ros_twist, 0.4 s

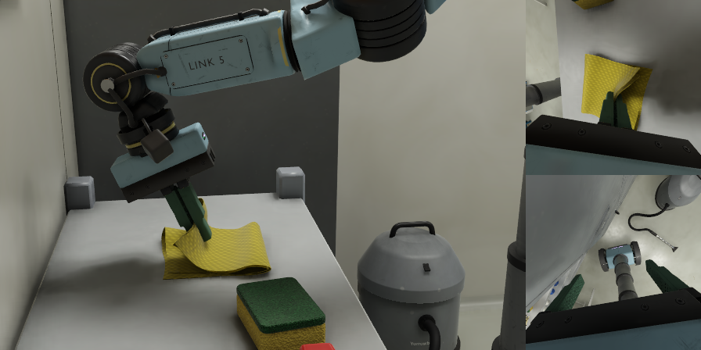R 357 12 1293, 0 0 -100, 0 -100 0, 110. L 259 604 995, -31 -24 -92, 71 58 -40, 2. Camera -294 1190 1314, 59 -76 -29, -79 -61 -1

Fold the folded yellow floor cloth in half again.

right_twist: {linear: {x: 0.000, y: 0.000, z: 0.000}, angular: {x: 0.00, y: 0.00, z: 0.00}}
right_gripper: {position: 0.110}
left_twist: {linear: {x: 0.000, y: 0.009, z: -0.019}, angular: {x: 0.00, y: 0.00, z: 0.02}}
left_gripper: {position: 0.000}
